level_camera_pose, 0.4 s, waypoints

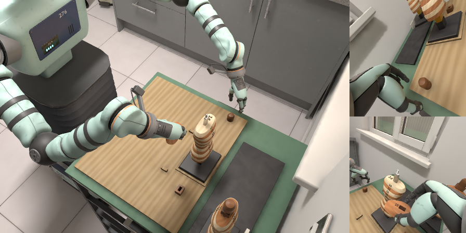R -1 717 450, 14 89 43, 95 1 -33, 18, tips 13 14 105, 14 52 105, 6 38 53. L 220 914 692, -1 100 0, -44 0 90, 33, tips 12 -8 105, 13 -71 105, 6 -37 62. Base. Camera 983, 0 82 57, 100 1 0
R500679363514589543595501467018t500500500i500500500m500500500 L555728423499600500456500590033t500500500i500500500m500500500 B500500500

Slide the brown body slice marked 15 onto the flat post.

R510668359524589539585500447003t501517497i502483494 L555728423499600500456500590034t500501500
